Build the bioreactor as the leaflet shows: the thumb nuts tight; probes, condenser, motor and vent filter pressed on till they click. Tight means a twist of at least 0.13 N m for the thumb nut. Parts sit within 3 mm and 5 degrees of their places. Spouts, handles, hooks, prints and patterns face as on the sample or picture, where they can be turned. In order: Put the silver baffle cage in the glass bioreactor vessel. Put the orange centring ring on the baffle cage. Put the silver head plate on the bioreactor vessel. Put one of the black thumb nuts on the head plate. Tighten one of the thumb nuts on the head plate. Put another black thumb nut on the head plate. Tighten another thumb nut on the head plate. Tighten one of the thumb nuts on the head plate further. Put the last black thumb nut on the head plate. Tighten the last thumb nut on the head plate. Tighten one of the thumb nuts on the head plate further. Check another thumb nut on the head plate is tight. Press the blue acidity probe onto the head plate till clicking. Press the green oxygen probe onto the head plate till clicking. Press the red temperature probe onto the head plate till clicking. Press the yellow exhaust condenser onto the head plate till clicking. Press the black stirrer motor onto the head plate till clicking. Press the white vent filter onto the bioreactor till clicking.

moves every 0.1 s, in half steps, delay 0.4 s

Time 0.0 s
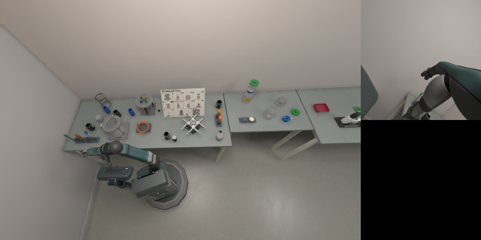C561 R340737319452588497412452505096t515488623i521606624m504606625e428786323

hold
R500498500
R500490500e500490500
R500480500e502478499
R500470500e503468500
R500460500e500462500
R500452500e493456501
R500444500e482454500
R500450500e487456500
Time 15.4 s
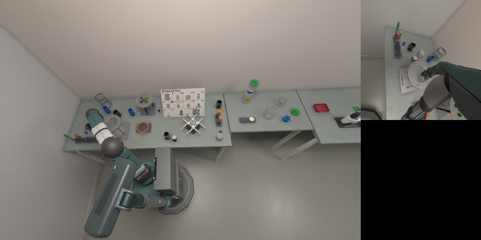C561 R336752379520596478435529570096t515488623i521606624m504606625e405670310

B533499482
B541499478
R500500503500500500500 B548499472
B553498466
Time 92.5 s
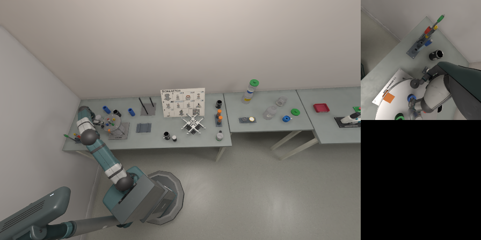C561 R304787404553585504416552512028t515517624i515577625m507544574e352699335

R494492529500502500500
R481486469500492500500i499494500
R491494447i500498500
R516514473500500500500
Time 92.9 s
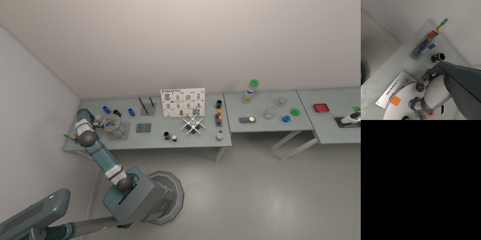C561 R305788400553585505415552511029t515517624i517580625m507544574e352696333

R524518534500508500500
R513504568500510500500i500501500
R494494529499502498500i498497500
R481486469499492498500i499494500
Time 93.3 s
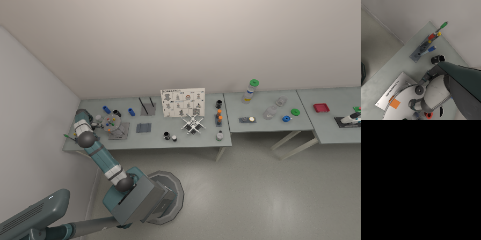C561 R303787398553585506415552510027t515517624i515576625m507544574e352696332

R491492447i500498500
R515514471501500502500
R524518534500508500500
R513504568500510500500i500501500
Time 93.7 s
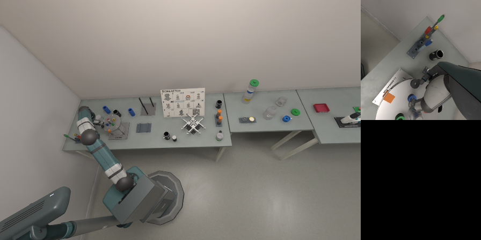C561 R304788405553585504416553513028t515517624i515578625m507544574e352699335

R494492529500502500500i498497500
R481486469499492498500i499494500
R493492448i500498500
R516514473500500500500
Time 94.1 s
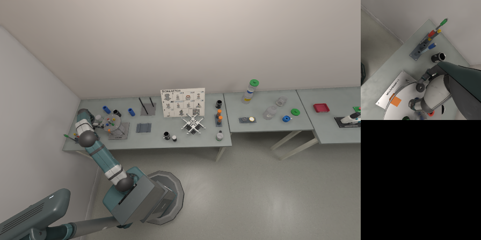C561 R305788402553585505416552513030t515517624i517582626m507544574e352696333

R524518534500508500500
R516506574500510500500
R512504563500508500500
R513504531i499494499
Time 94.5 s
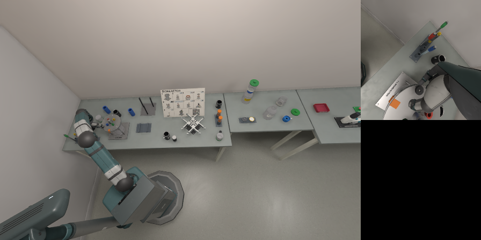C561 R304787398553584506415552510027t515517624i515576626m507544574e352696332

Ri500499500
hold
hold
hold
